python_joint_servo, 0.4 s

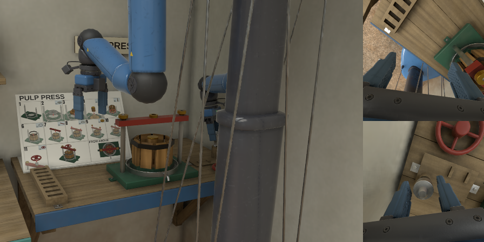R joints 11 10 71 -9 -91 -39, 428 -321 841, -22 -11 -97, -47 88 0, 47. L joints 8 -12 125 0 -113 -160, 347 252 1003, 0 0 -100, 46 -89 0, 94. Torso joints 835. Base. Camera -804 650 1270, 82 -53 -23, -53 -85 5
right.servo_j([0.198, 0.170, 1.231, -0.156, -1.595, -0.675])
right.gripper.move(0.047)
left.servo_j([0.132, -0.206, 2.178, -0.004, -1.972, -2.793])
left.gripper.move(0.094)
torso.move(0.835)
base.move(0.000, 0.000, 0.000)

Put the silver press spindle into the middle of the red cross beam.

right.servo_j([0.200, 0.169, 1.234, -0.153, -1.598, -0.678])
right.gripper.move(0.007)
